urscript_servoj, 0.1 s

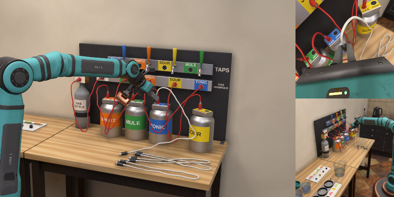R joints 43 2 96 -8 35 -164, 620 -549 1041, 48 -56 -68, -80 -60 -7, 14. Camera -1212 -557 1493, 97 2 -24, 3 -100 3
servoj([0.7526, 0.0407, 1.6790, -0.1418, 0.6051, -2.8566])
rq_move(223)

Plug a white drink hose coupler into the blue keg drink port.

servoj([0.7253, 0.1122, 1.6260, -0.1899, 0.4784, -2.8914])
rq_move(255)
